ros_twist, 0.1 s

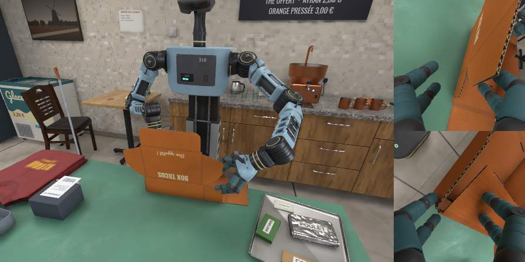R 365 -94 870, 27 27 -93, 64 67 38, 62, tips 18 -38 131, 19 40 131, -19 38 131, -19 -38 131. L 523 204 924, 1 -76 -64, -89 -30 35, 61, tips 18 39 131, 19 -38 131, -19 -38 131, -19 38 131. Base. Camera 1094 264 1364, -88 -23 -41, -26 97 2

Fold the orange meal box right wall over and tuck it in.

right_twist: {linear: {x: 0.000, y: 0.000, z: 0.000}, angular: {x: 0.00, y: 0.00, z: 0.00}}
right_gripper: {position: 0.060}
right_thumb: {thumb_x: 0.000, thumb_y: 0.000, thumb_z: 0.000}
right_index: {index_x: 0.000, index_y: 0.000, index_z: 0.000}
right_middle: {middle_x: 0.000, middle_y: 0.000, middle_z: 0.000}
right_ring: {ring_x: 0.000, ring_y: 0.000, ring_z: 0.000}
left_twist: {linear: {x: -0.227, y: 0.080, z: -0.039}, angular: {x: 0.84, y: -0.24, z: -0.36}}
left_gripper: {position: 0.062}
left_thumb: {thumb_x: 0.000, thumb_y: 0.000, thumb_z: 0.000}
left_index: {index_x: 0.000, index_y: 0.000, index_z: 0.000}
left_middle: {middle_x: 0.000, middle_y: 0.000, middle_z: 0.000}
left_ring: {ring_x: 0.000, ring_y: 0.000, ring_z: 0.000}
cmd_vel: {linear: {x: 0.000, y: 0.000}, angular: {z: 0.00}}
